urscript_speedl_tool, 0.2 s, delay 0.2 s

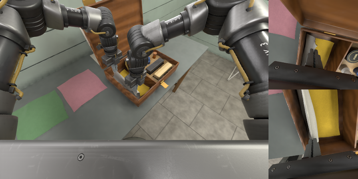R 4 485 320, -4 100 -4, 70 5 71, 2. L -122 477 460, 0 100 0, 70 0 71, 2. Base. Head 0 57. Camera 584, 0 84 54, 100 0 0

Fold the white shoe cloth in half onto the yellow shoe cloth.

speedl(in_tool([0.004, 0.030, 0.025, 0.10, -0.01, 0.00]), a=5) # right
rq_move(251) # right
speedl(in_tool([-0.003, 0.042, 0.043, 0.00, 0.00, 0.00]), a=5) # left
rq_move(251) # left
set_base([0.000, 0.000, 0.00])
set_head([0.00, 0.00])
